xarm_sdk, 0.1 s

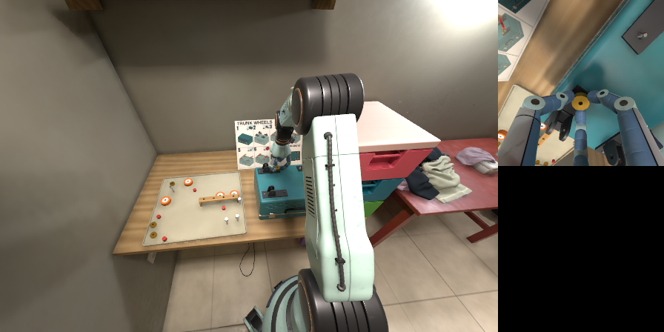R 424 -309 185, 0 1 -100, -93 37 1, 24, tips 0 -20 146, 16 10 146, -18 10 147. Base. Camera 38 160 757, 58 -44 -69, -60 -80 0
arm.set_servo_cartesian([424.0, -308.8, 184.8, 179.5, 0.4, -111.9])
arm.set_gripper_position(145)
arm.move_thumb(0.0, -20.2, 145.9)
arm.move_index(16.2, 10.5, 146.2)
arm.move_middle(-18.3, 10.1, 146.5)
base.move(0.0, 0.0, 0.0)

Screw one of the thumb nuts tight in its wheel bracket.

arm.set_servo_cartesian([423.9, -308.8, 190.0, 179.5, 0.2, -102.1])
arm.set_gripper_position(192)
arm.move_thumb(0.0, -24.8, 145.8)
arm.move_index(19.0, 11.5, 146.0)
arm.move_middle(-21.9, 11.9, 146.5)
